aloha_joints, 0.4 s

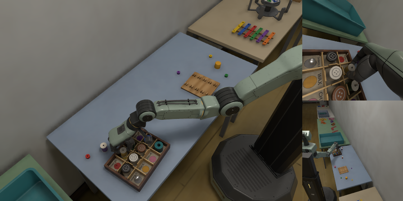R joints 15 47 55 1 -65 -2, 846 -177 63, 0 0 -100, 98 -22 0, 13, tips 19 33 149, 21 75 150, 8 54 76, -13 51 67. Torso joints 615. Base. Camera 916 355 1025, -25 -59 -77, -90 43 -4
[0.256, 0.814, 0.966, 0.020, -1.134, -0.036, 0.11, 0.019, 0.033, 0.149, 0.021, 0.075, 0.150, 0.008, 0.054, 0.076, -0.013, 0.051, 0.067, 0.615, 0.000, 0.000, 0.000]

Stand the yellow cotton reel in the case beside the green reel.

[0.256, 0.808, 0.945, 0.019, -1.104, -0.036, 0.00, 0.020, 0.043, 0.146, 0.023, 0.065, 0.147, 0.008, 0.054, 0.076, -0.013, 0.051, 0.068, 0.615, 0.000, 0.000, 0.001]
